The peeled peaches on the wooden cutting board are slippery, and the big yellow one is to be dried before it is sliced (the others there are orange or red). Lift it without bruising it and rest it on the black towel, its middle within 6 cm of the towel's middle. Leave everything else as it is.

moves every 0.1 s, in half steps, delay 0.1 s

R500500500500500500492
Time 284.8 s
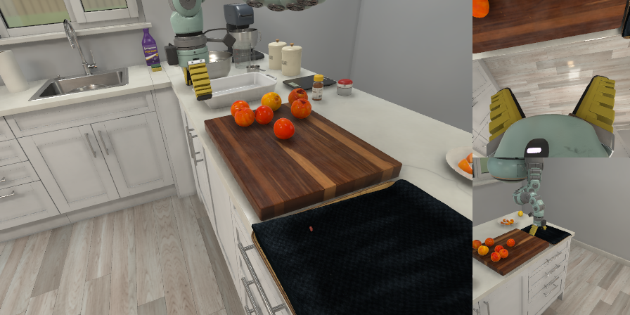C532 R472548406499600500533500406087e511498421

R509500513500504500500e512506503
R524502534500510500500e531512507
R542504557500512500500e552508516
R554504576500514500500e566504520
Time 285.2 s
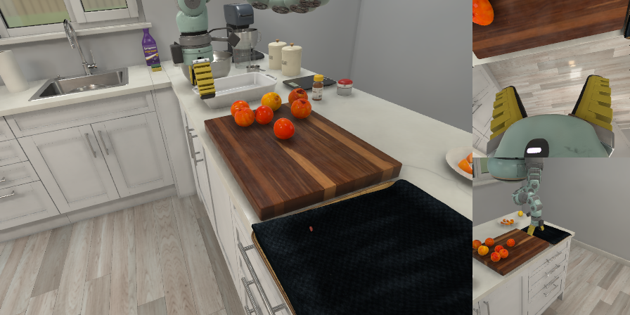C532 R475548411499600500529500404080e513499422

R564506587498514499500e570502520
R566506591500514500500e566504515
R566506591500514500500e561504512
R565506588501514498500e549506512
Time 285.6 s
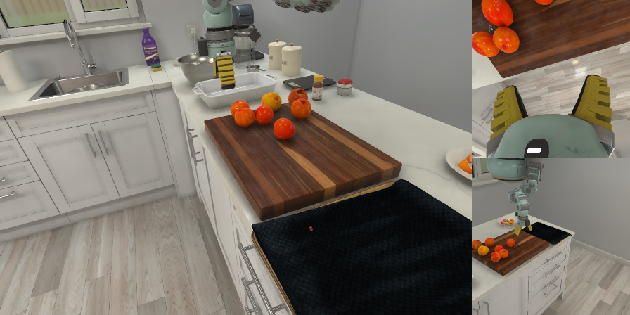C532 R488549430499600500519500402080e528500426

R564506590501514498500e541502514
R566506591501514498500e535502515
R566504591501514498500e526502519
R566506591501514498500
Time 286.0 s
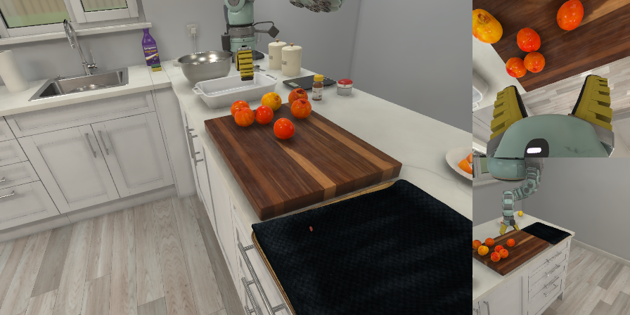C532 R502550449500600499509499400080e537500429

R566504591503514499500
R565502592503514499500e506498528
R561502590503514499500e493502533
R557504585503514499500
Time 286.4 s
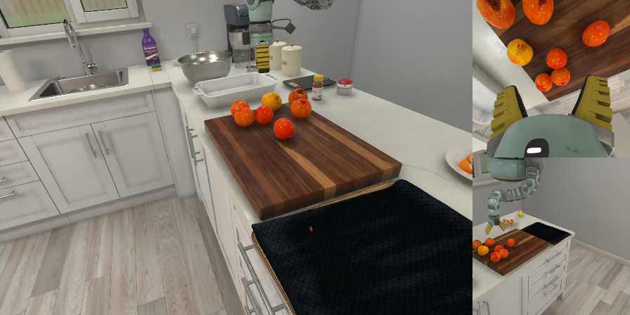C532 R516551469500600499499499400080e540500435

R553504578503514499500
R544502565503512499500e472484537
R538500557503510499500e472484537
R530500547504512498500
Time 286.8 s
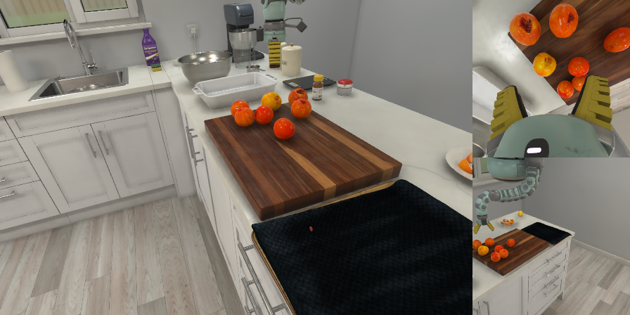C532 R526553484499600499489499401080e535498443

R521500534502514497500
R512500519
R504498509
hold
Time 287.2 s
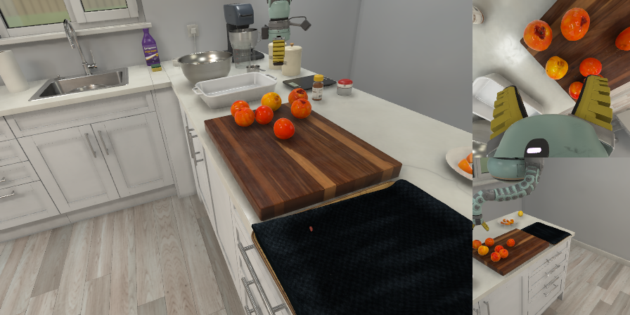C532 R530552490500600500482500402080e530494449

hold
hold
hold
R500504500
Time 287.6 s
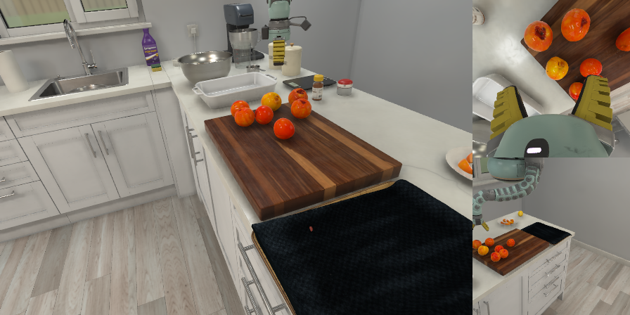C532 R531553490500600500482500402080e530494449

R500514500e499512502
R500530500e500528500
R500546500e499540502
R500544500e497538501
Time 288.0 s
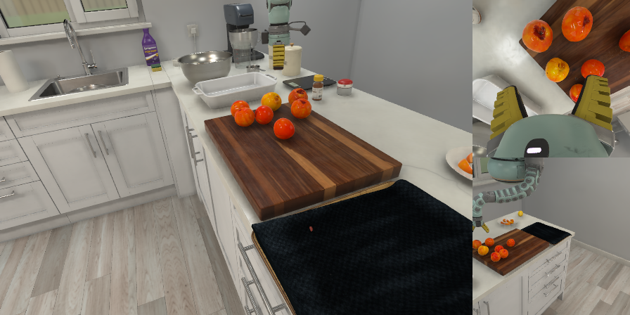C532 R530557490500600500482500402080e530497449

R500540500e497538501
R499538502e500540500
R501536503e502538501
R501526503e503532499
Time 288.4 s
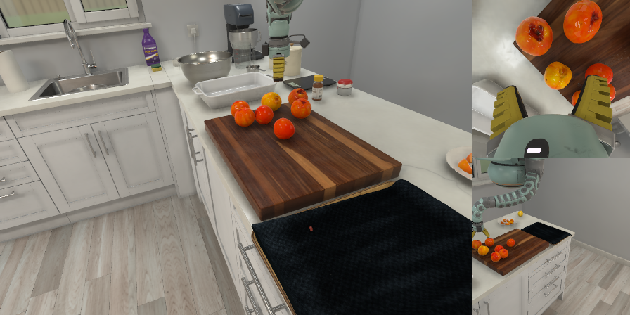C532 R530566490500600500482500402080e530505450

R500512500e504520498
Re500506500
hold
hold
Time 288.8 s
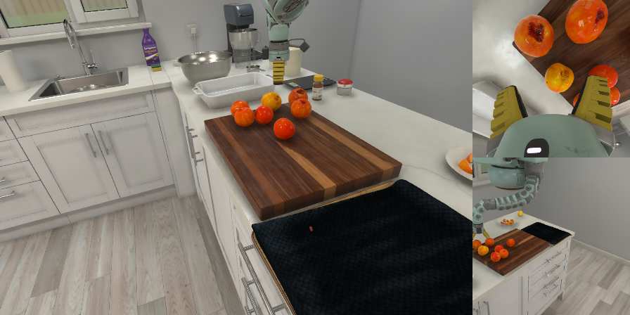C532 R530568490500600500482500402080e530510449

hold
hold
hold
hold
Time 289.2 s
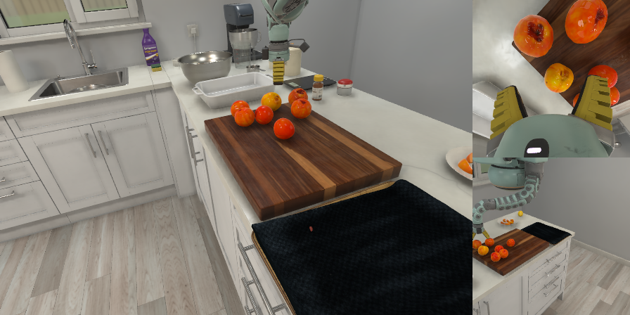C532 R530569490500600500482500402080e530509450

hold
hold
hold
R480510494
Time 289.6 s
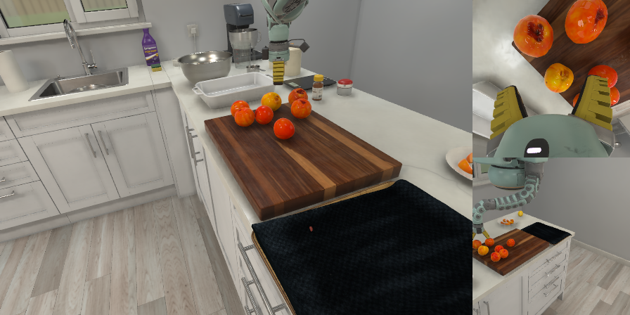C532 R530569490500600500482500402080e530509450

R461526490
R458554488
R474574493502502501500
R486576496
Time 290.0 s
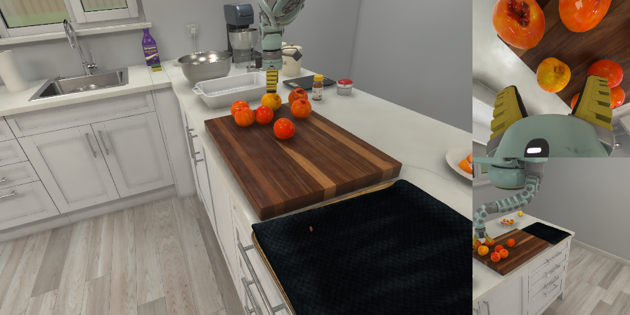C532 R524577488500600499482500402080e526513449

R497562498502500501483
R499542502
R502526501
R500510504
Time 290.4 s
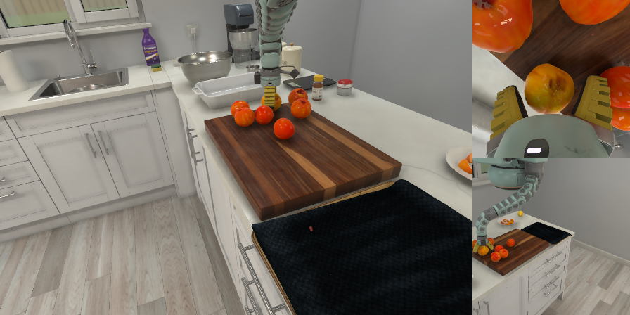C532 R523589487499600500482500402078e522516452

R499502502500500500500
hold
hold
hold
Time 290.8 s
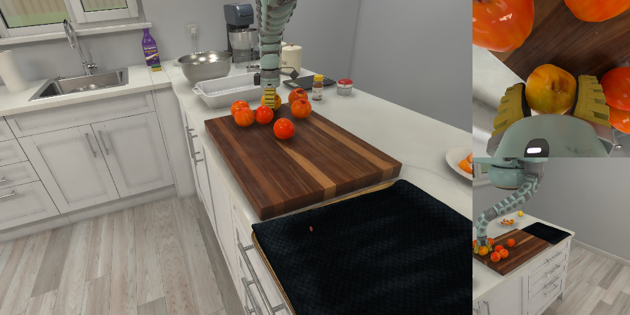C532 R522589488500600500482500402066e522516452

R500500500500500500495
hold
hold
R500500500500500500490
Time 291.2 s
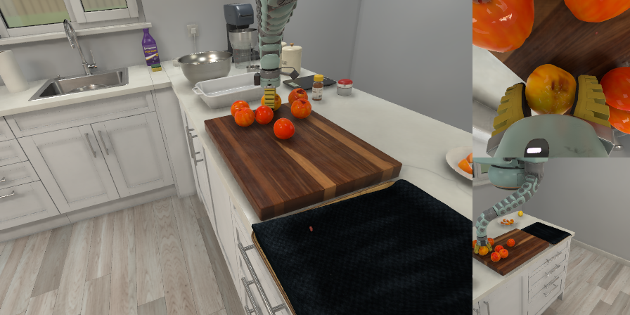C532 R523589488500600500482500402065e522516452

hold
hold
hold
R501496498
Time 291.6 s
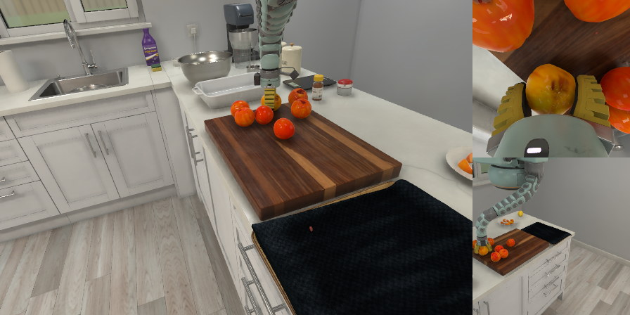C532 R523589488500600500482500402064e522516452

R501486498
R500472500
R499458506e492478495
R500456504
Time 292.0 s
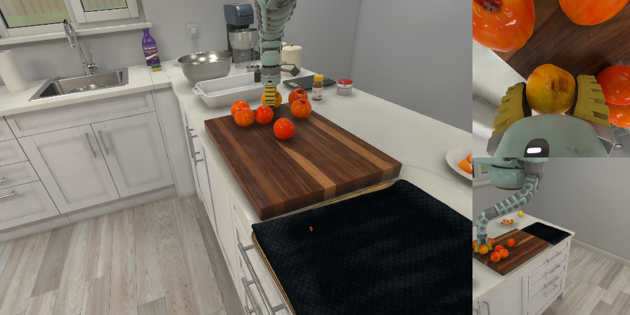C532 R523585488499600500482500402064e522515451

R499462502
R499474502
hold
R501498498
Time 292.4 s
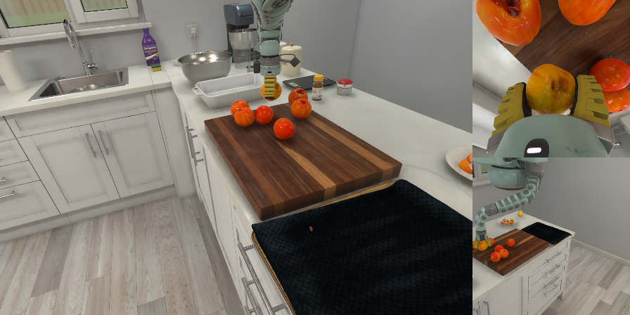C532 R522579488499600500482500402063e521511450

hold
hold
hold
hold
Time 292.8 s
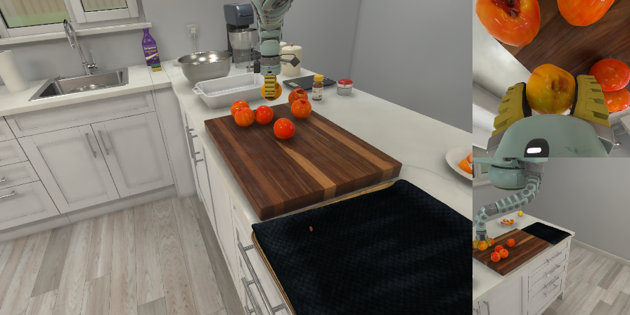C532 R523579488499600500482500402063e521511450

Re509510496
hold
Re513514494
Re515516495
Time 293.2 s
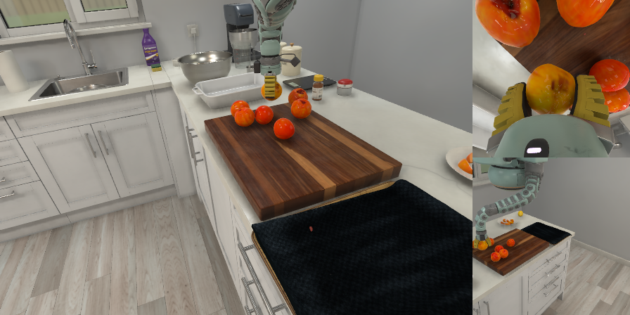C532 R523579488499600500482500402063e522512449

R498496499
R493484496
R486472492e514504485
R472464480
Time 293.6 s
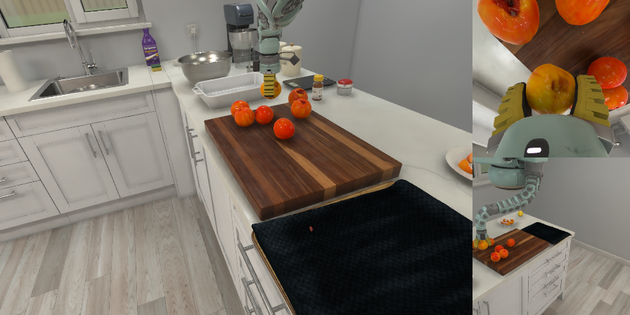C532 R522576487500600500482500402063e524514448

R451464465500498500500
R428470445500492500500e506498468
R414478434497484501500
R409486427497478501500
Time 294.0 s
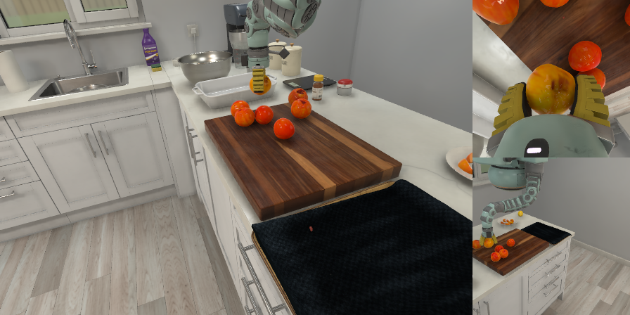C532 R510570478500600501486501401063e528515441

R411494428499474502500
R413500424497474501500
R414500423497474501500
R415500421499474502500e455506477
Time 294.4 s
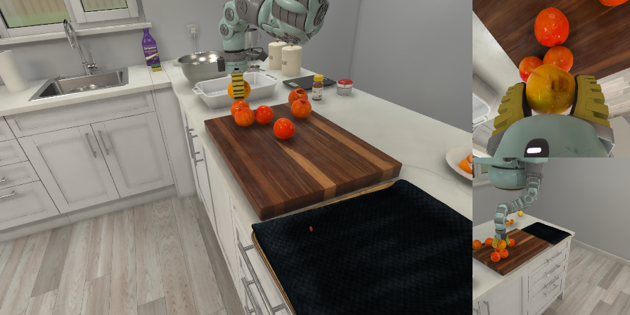C532 R492568462500600501505501400063e524517436

R417498422499474502500e453498478
R421498420499474502500e449502475
R422500413499472502500e449502473
R426500411500472500500e445500471
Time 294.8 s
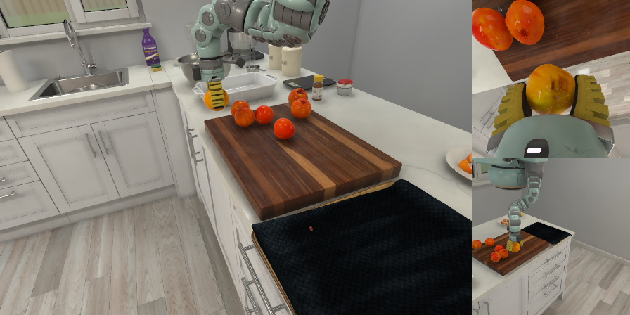C532 R475568445500600500524500403063e515518431

R431498410500474500500e445502468
R436498406500474500500e447500464
R443498403500472500500e446502459
R452500399500472500500e454500457
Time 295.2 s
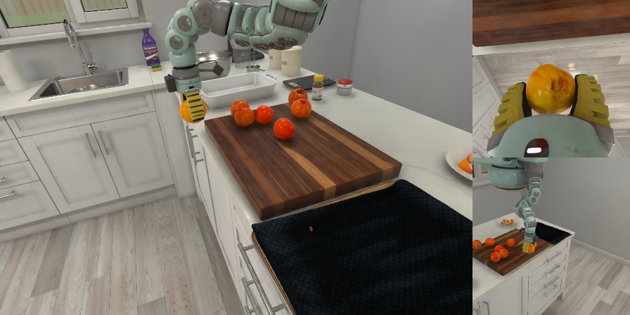C532 R461568424500600500543500410063e503518423

R461498396499474502500e459500456
R474500391500474500500e466502453
R487498388498474499500e472500454
R504498387498472499500e483502456
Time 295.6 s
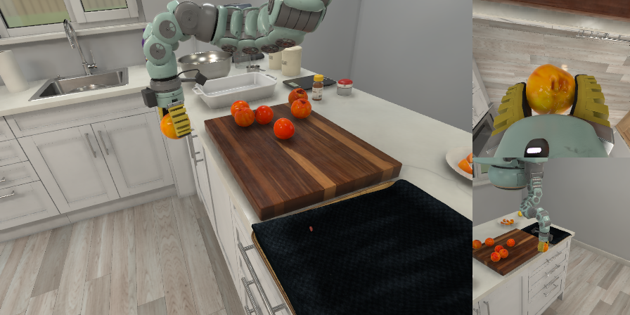C532 R454569401500600500560501420063e495518414

R521498391500472500500e492498460
R540498395500474500500e504502463
R554498402498474499500e510504466
R568500410498474499500e513498472
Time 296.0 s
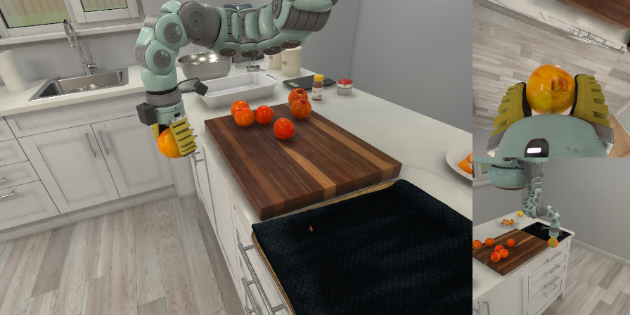C532 R460568378499600501575501433063e493518404

R577500418498474499500e517502473
R587500425499472497500e520502472
R577498442499476497500e514498478
R542498470e505496489
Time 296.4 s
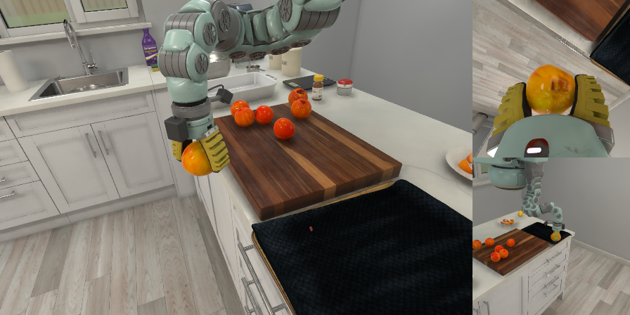C532 R478568361499600500586501450063e496519398

Re501498498
hold
hold
R500500500
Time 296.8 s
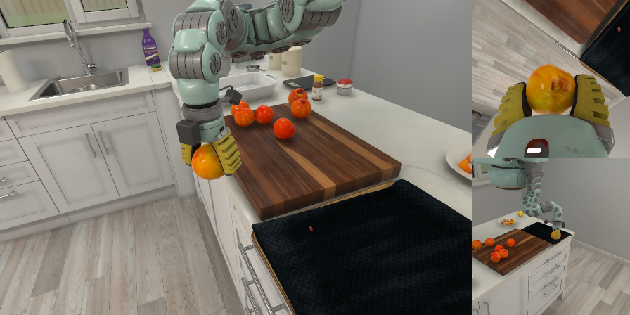C532 R481568359500600500588500452063e497518397

hold
hold
R500500500e502492501
Re503486499
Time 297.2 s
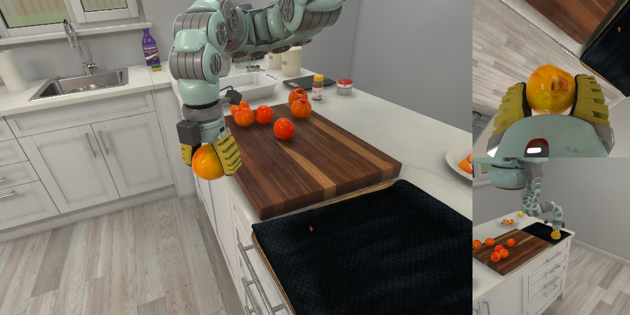C532 R481568359500600500588500452063e497518397

R498500499e504480500
Re506478499
Re506476499
R499498502e506474499
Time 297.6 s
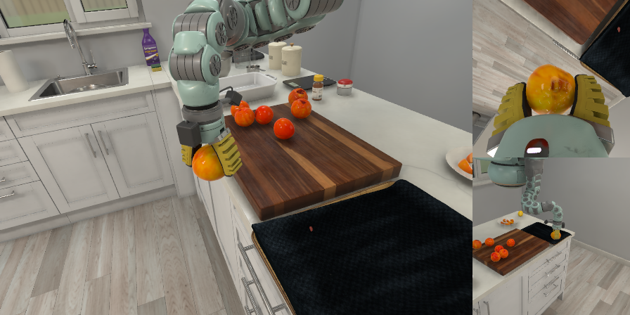C532 R481569359500600500588500452063e498515396

Re506474499
Re506474499
R497496501e504478498
Re504480498
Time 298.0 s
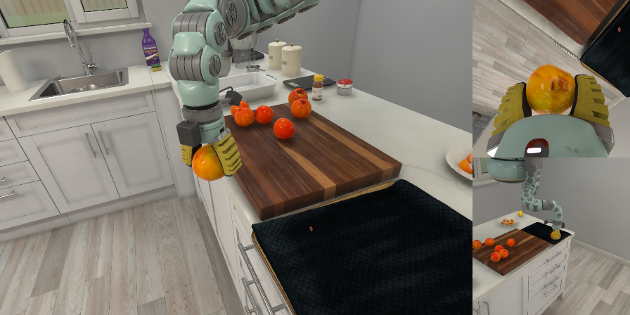C532 R481569359500600500588500452063e499510396

Re504484498
hold
R503496499e503492499
hold
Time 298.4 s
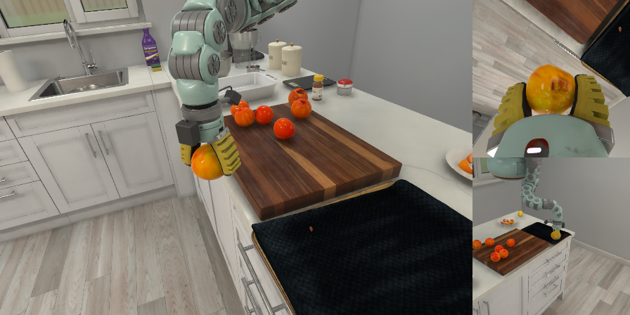C532 R481569359500600500588500452063e499506395

hold
R500500500
hold
hold
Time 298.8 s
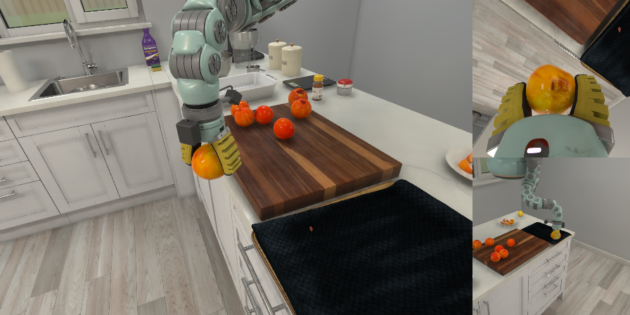C532 R481568359500600500588500452063e499506395

R541498476500488500500
R582498455500478500500
R603498444500472500500
R600498449500472500500
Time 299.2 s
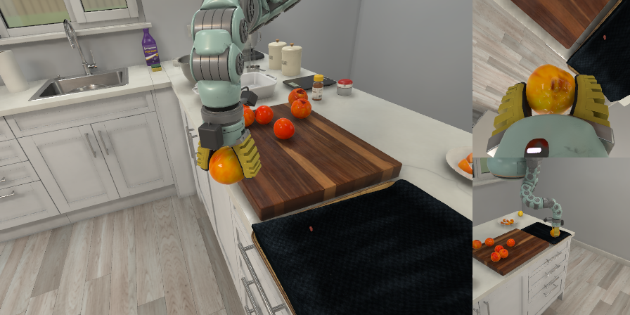C532 R492568353500600500592501461063e502507393

R605500453499474497500
R605502457498474499490
R601504459500474500500e521520454
R600508464500474500500
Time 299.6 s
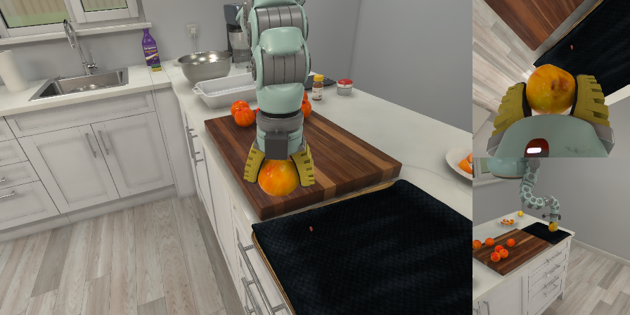C532 R514569344500600500598500480063e509512386

R596512468500474500500
R593518471501476498500
R591526472500476500500e547528451
R592536473498474499500e555530454
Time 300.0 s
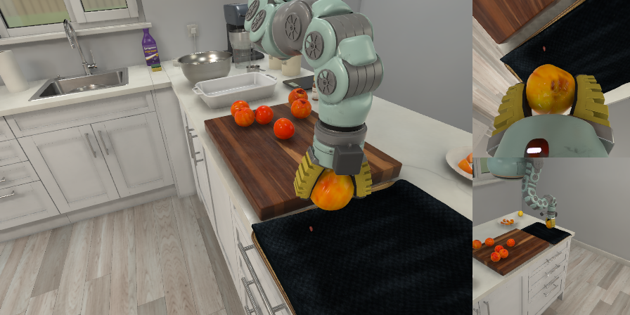C532 R535573337500600501600500498063e515517375

R589550475498476499500
R578566478498480499500
R559572485498486499500
R536568492
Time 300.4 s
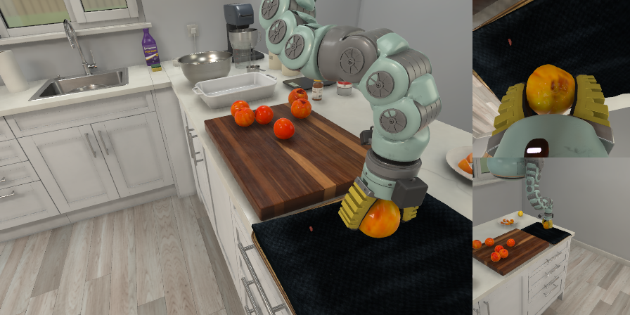C532 R553585333500600501599500514063e527523365

R516554493
R505536496
R500518496
R498508499
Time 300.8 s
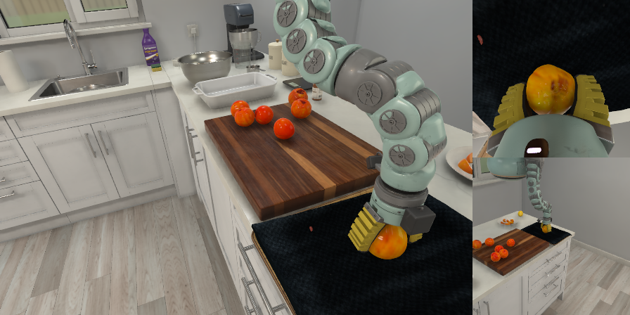C532 R557596332501600500599499516063e533527362

hold
hold
hold
hold
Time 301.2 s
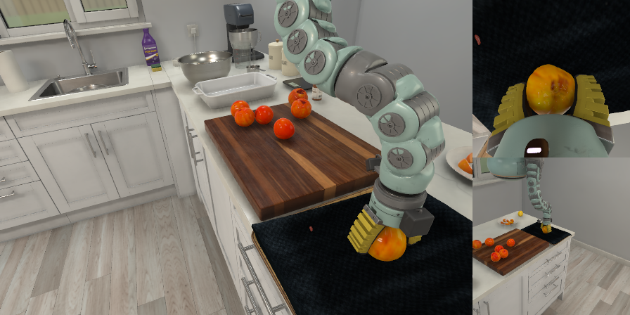C532 R557597332500600500599500516063e533528362

R500502500
R500506500
R500506500
R501504498
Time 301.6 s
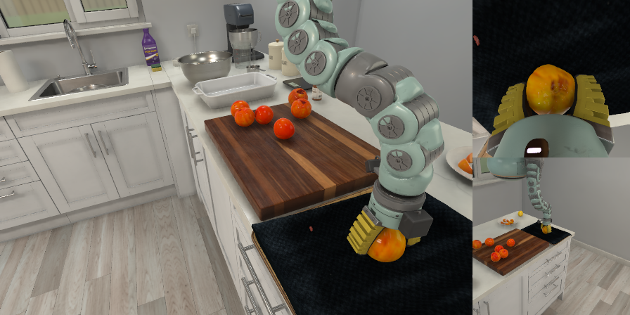C532 R557598332500600500599500516063e534528362

R501506498
R500506500
R500498500
hold
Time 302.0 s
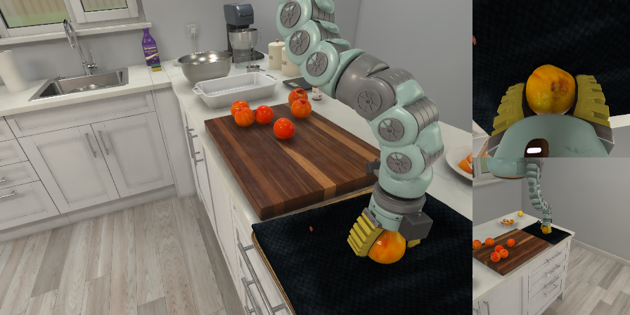C532 R557598332500600500599500516063e534528362

hold
R500500500
hold
hold
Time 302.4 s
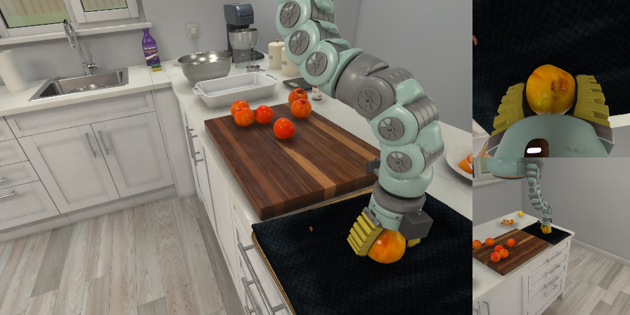C532 R557598332500600500599500516063e534528362

R500500500500500500513
hold
hold
hold
